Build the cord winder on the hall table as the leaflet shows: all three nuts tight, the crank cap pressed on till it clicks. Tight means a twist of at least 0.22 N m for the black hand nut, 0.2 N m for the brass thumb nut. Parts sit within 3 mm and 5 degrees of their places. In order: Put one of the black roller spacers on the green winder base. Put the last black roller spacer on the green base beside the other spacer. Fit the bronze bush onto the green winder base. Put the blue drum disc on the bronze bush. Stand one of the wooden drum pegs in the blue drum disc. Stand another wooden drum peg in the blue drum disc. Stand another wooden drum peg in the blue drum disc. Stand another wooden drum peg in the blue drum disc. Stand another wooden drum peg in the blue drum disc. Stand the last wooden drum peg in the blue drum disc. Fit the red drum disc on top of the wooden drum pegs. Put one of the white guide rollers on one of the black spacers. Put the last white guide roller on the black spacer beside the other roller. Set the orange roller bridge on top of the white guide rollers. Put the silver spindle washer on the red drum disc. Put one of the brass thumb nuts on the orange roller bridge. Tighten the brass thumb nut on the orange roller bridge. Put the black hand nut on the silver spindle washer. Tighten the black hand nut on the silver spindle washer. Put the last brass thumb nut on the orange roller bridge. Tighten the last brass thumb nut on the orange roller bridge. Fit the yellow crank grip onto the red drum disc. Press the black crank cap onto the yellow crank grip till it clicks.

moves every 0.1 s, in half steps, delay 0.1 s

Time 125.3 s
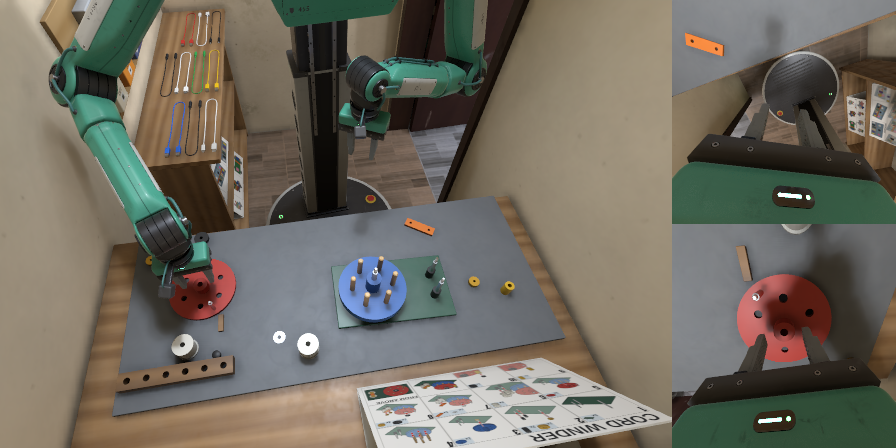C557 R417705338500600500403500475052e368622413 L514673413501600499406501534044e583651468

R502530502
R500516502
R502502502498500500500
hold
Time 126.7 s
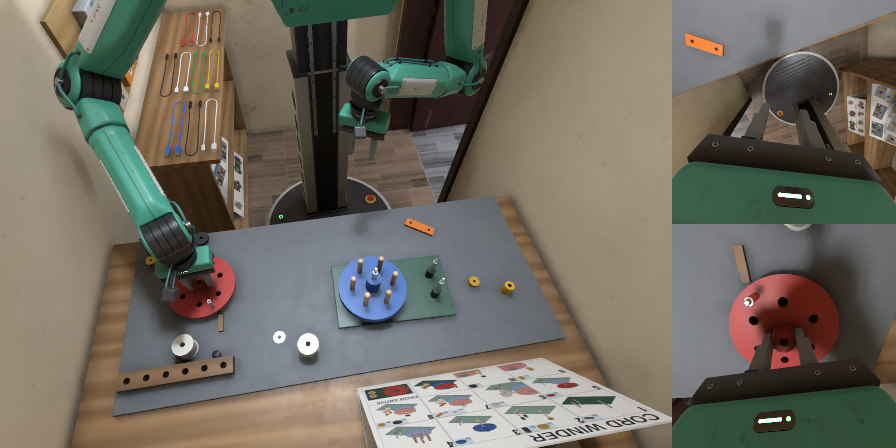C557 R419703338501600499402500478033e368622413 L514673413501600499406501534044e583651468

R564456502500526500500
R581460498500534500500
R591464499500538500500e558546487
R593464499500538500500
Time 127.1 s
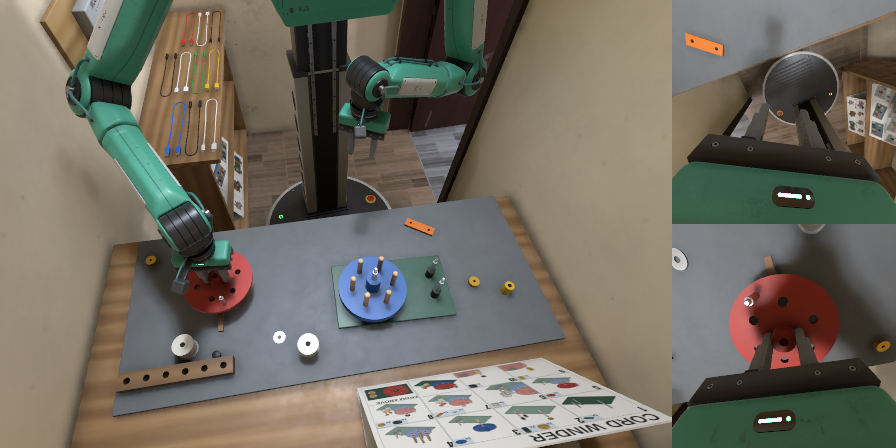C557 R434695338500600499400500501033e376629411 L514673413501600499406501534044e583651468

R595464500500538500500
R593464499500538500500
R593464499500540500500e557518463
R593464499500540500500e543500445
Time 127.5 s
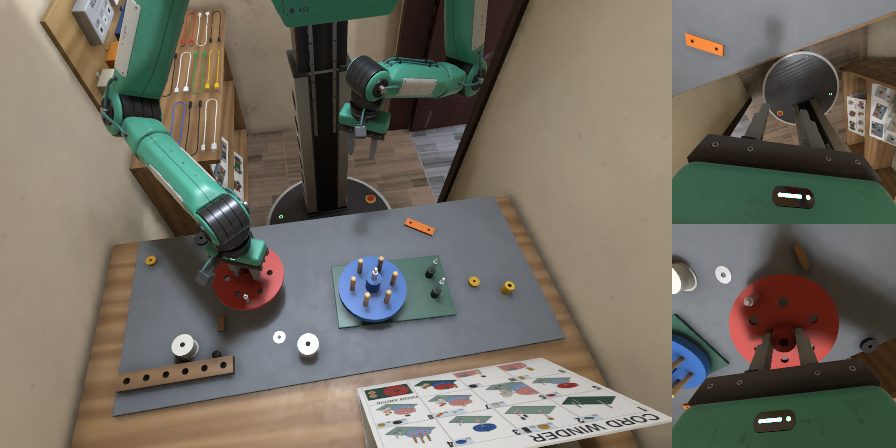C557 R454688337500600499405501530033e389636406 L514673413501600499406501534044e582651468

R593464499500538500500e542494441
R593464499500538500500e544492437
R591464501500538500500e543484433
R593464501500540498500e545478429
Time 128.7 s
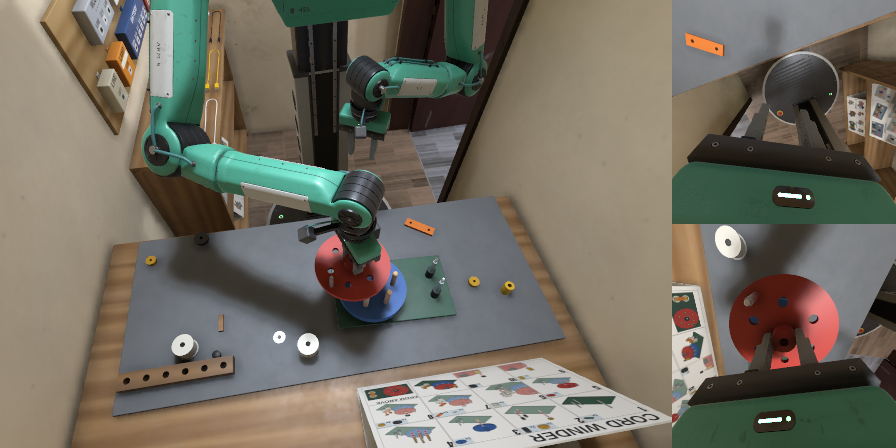C557 R511673336500600500460500592033e426628373 L514673413501600499406501534044e582651468

R552506500500524500500e546490486
R536506500498516498500
R518502502
R504498502500502500500
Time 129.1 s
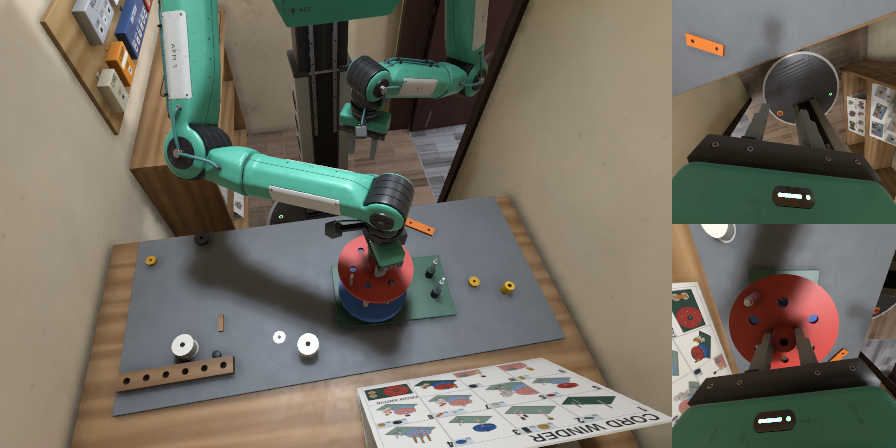C557 R520674336500600499472501596033e434627372 L515673413500600499406501534044e582651468

hold
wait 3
R498498502
R496498501
hold
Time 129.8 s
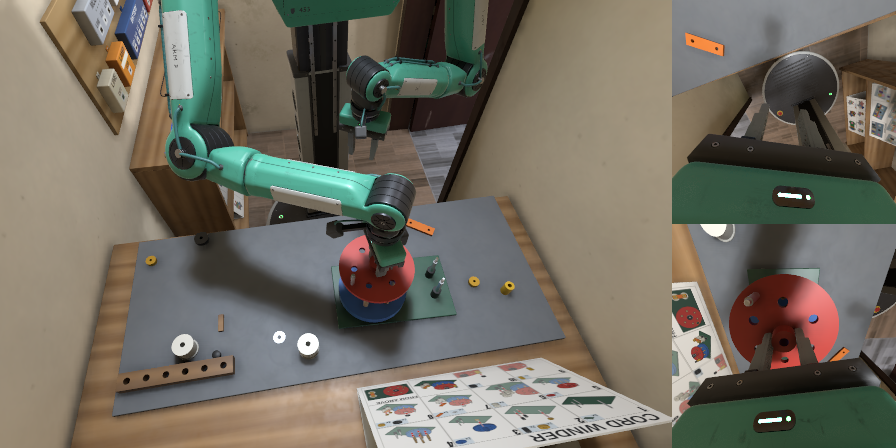C557 R519674336500600500472500596033e433627372 L515673413500600499406501534044e582651468

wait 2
R500498502
R502502502498500500500
R502506502
R500508504
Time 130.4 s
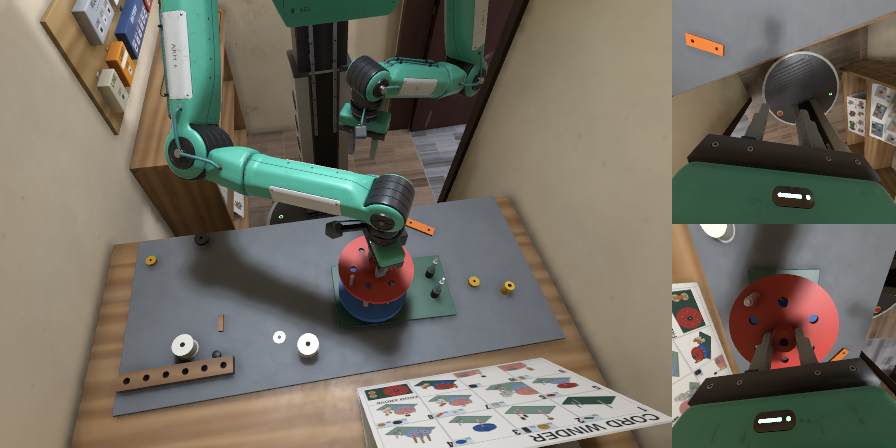C557 R519675336500600499472501596033e434628372 L515673413500600499406501534044e582651468

R500508504
R500510502
R500510502
R500508502
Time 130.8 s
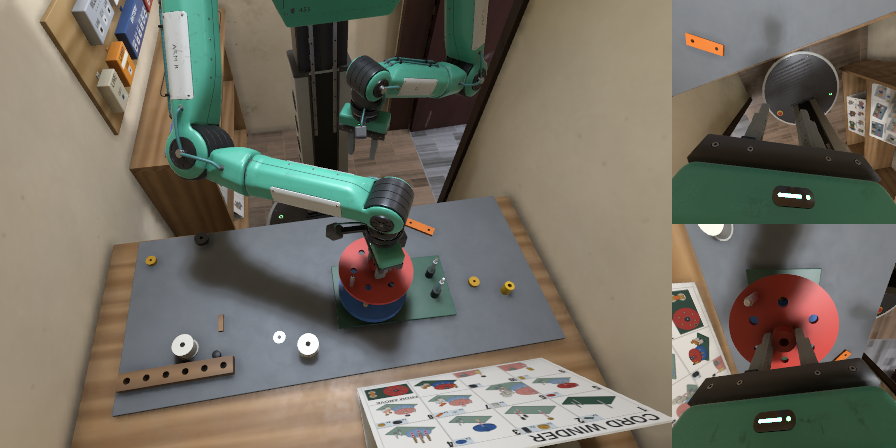C557 R519677336500600499472501596033e434628373 L515673413500600499406501534044e582651468

R500508502
R500508502
R498508502
R498508502
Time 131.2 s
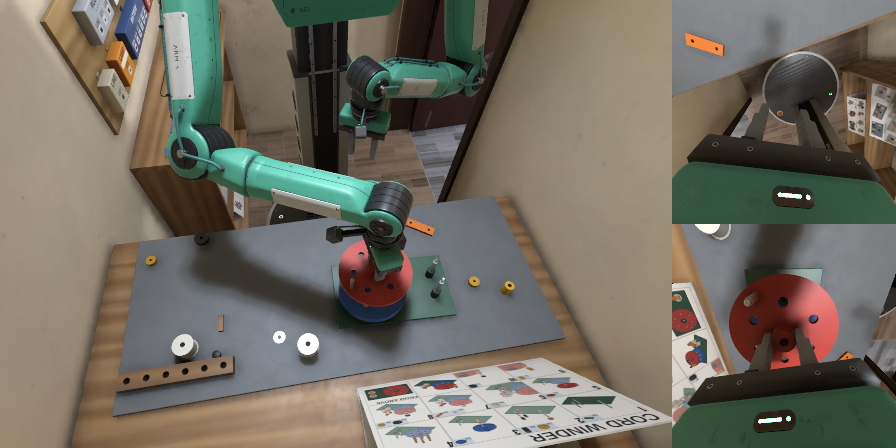C557 R519680336500600499472501596033e434629373 L515673413500600499406501534044e582651468

R498510502
R500510502
R500508502
R498508502
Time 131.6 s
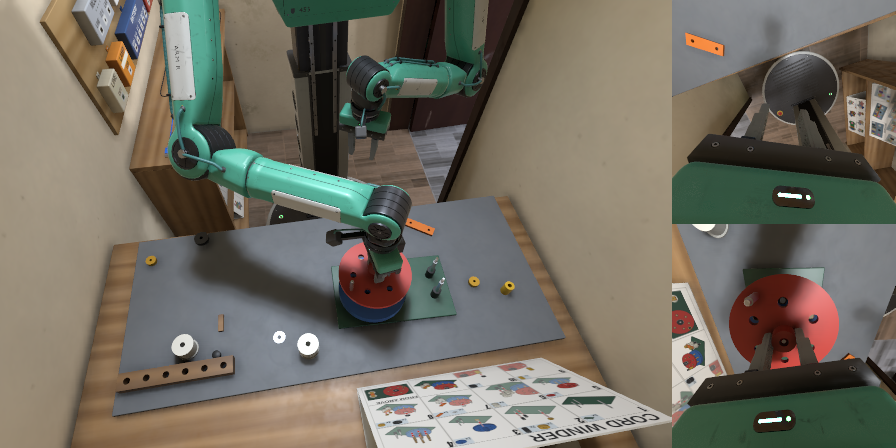C557 R519683336500600499472501596033e434629374 L515673413500600499406501534044e582651468

R498508502
R498510502
R498510502
R500510502
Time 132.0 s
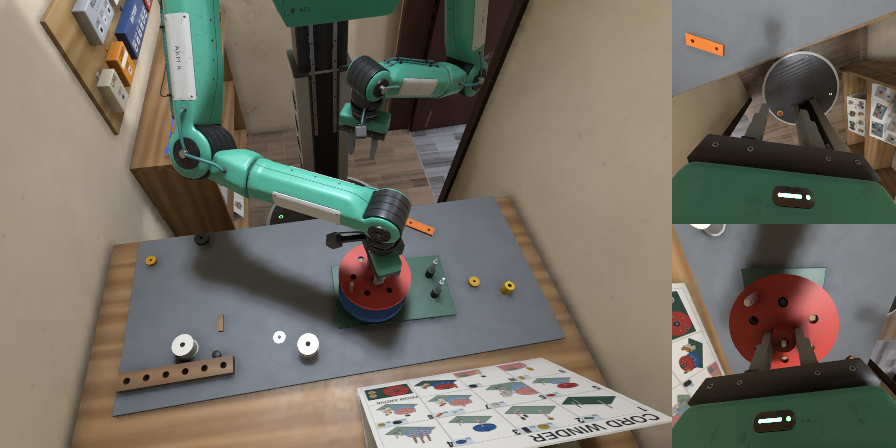C557 R519685336500600499472501596033e434630374 L515673413500600499406501534044e582651468

R500508502
R498508502500500500510
hold
hold
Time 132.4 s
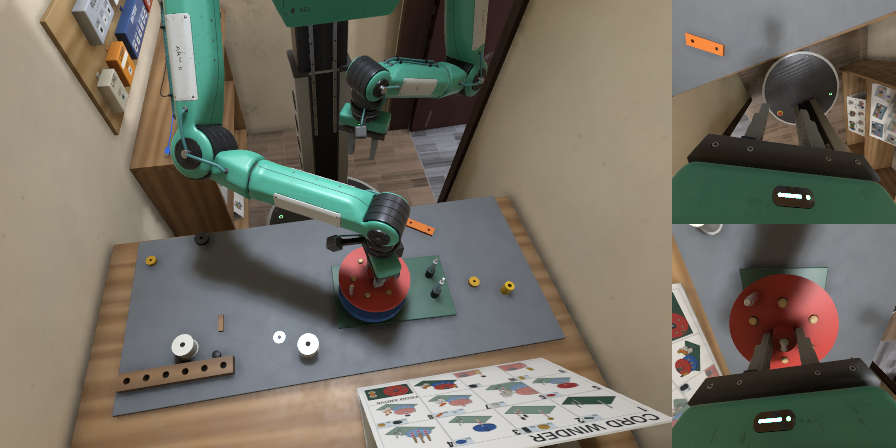C557 R519687336500600499472501596043e434630375 L515673413500600499406501534044e582651468

hold
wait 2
R500480502
R498460502
R484450496500494500500
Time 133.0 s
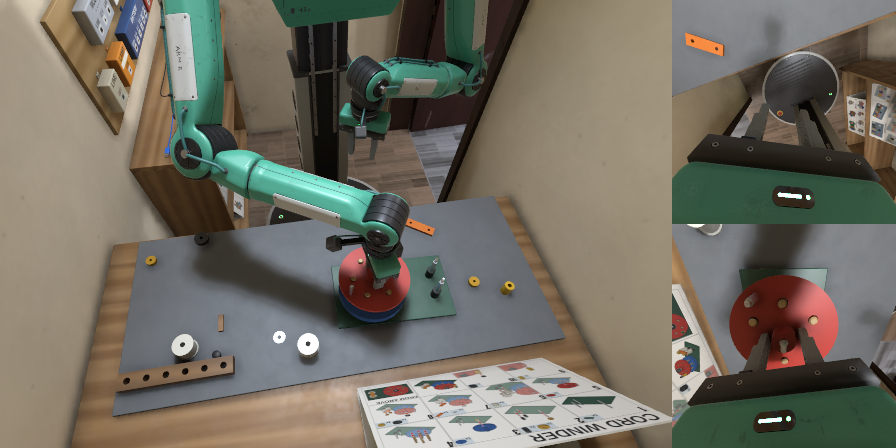C557 R519685336500600499472501596043e434629374 L515673413500600499406501534044e582651468

R467450490500488500500
R438458480500478500500
R415474473500470500521
R399492469500464500500
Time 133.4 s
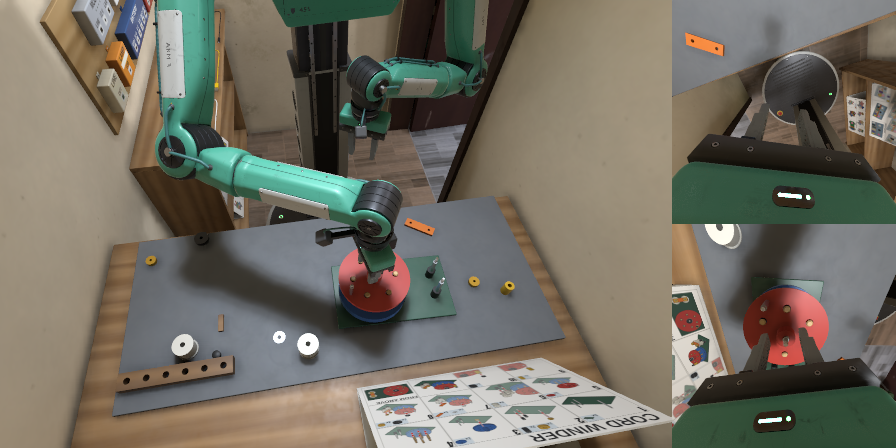C557 R510676333500600499461501592043e422625371 L515673413500600499406501534044e582651468

R395504469500462500500
R393516467500462500500
R397524467500462500500
R395528467500462500500
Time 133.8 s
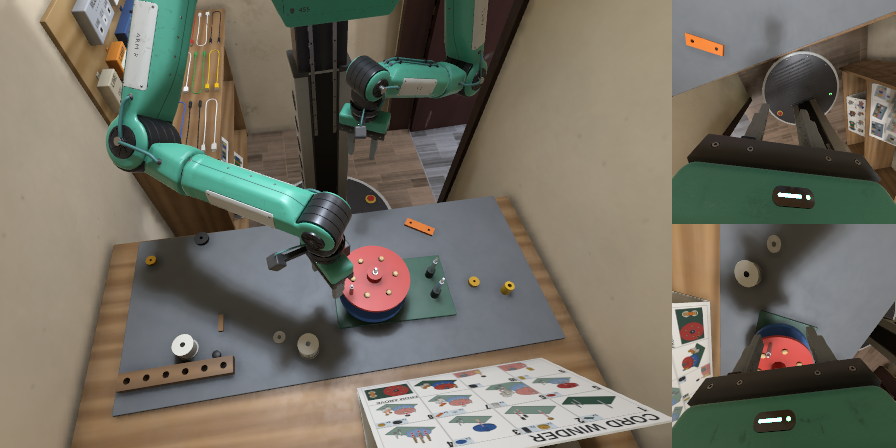C557 R488678325501600499437501578064e404620371 L514673413500600499406501534044e582651468

R397528469500464500500
R395528467500462500500
R397528469500462500500
R397528469500464500500
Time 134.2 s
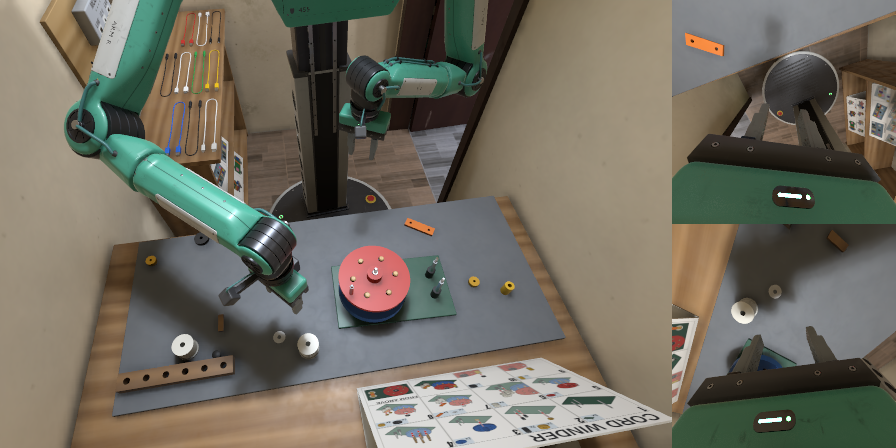C557 R466684318501600499418501557064e390614374 L514673413500600499406501534044e582651468

R395528467500462500500
R397526467500462500500
R397524469500464502500
R397526469498462502500
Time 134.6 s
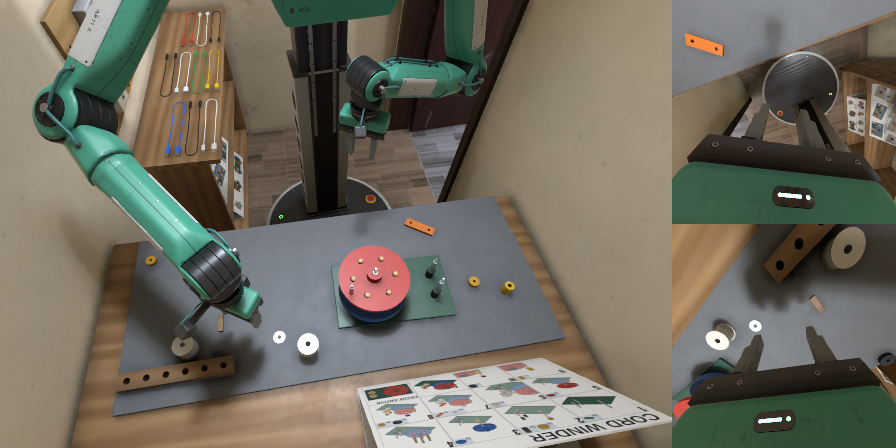C557 R444690311501600500406501533064e381609376 L514673413501600499406501534044e582651468

R401526468498462500500
R411522471500466500500
R418518476500472500500
R440514482498478500500
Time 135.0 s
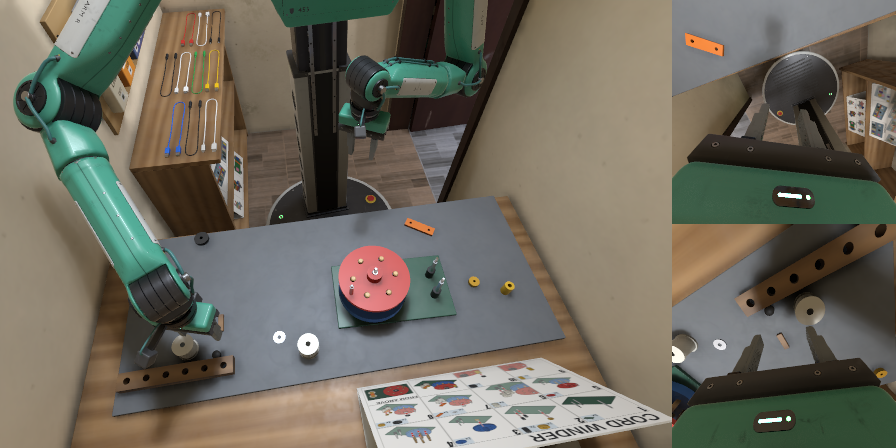C557 R423696304501600500400501507064e377606378 L514673413501600499406501534044e582651468

R461510489498484502500
R480502496
R494498499500498500500
hold
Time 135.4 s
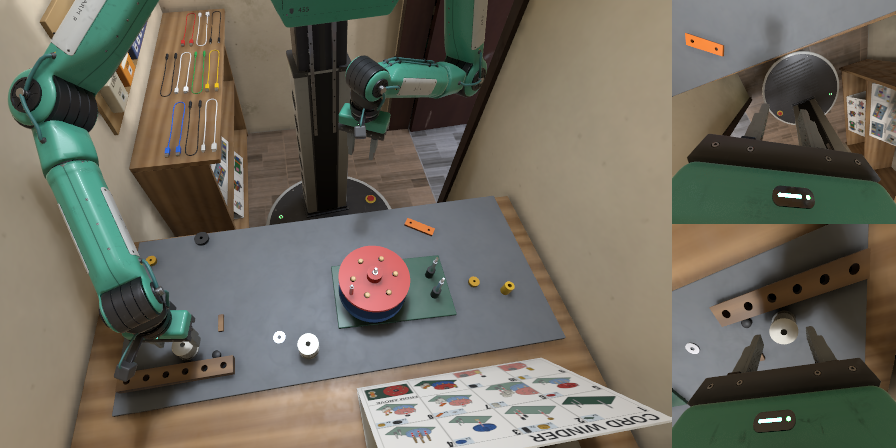C557 R416698301501600500400501498064e376605378 L514673413501600499406501534044e583651468

hold
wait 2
R504496502
hold
R504496502
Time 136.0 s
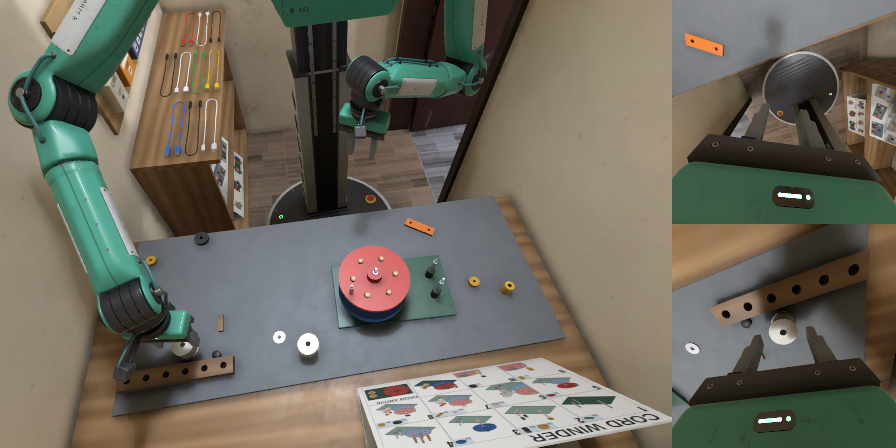C557 R416698301501600500400501498064e377605378 L514673413501600499406501534044e582651468

hold
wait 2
R502508502
R502518502
R501528504
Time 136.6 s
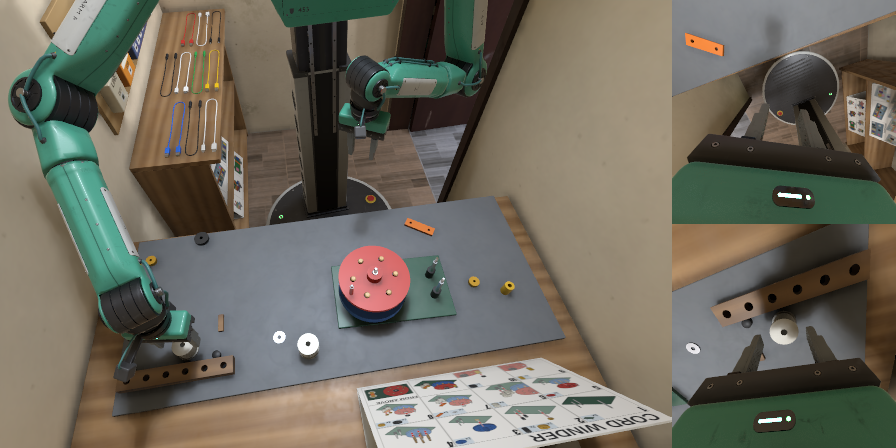C557 R416700301501600500400501498064e378606377 L514673413501600499406501534044e582651468

R502530502
R502526502
R502516502
R502508502
